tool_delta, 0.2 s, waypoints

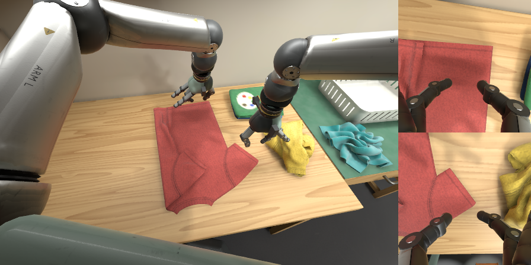R 196 489 339, 0 100 -1, 97 0 23, 39, tips 0 -29 145, 23 102 130, 0 28 147, -23 102 130. L -3 488 563, -8 95 30, 97 1 22, 39, tips 0 29 145, 23 -103 129, 0 -28 147, -23 -101 131. Base. Head 10 52. Camera 601, 0 79 61, 100 0 0

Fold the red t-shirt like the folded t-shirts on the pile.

R497499512500500500497t500500500i500500500m500498500r500501500 L510510516500501500497t500498500i500500500m500502500r500498498 B500500500
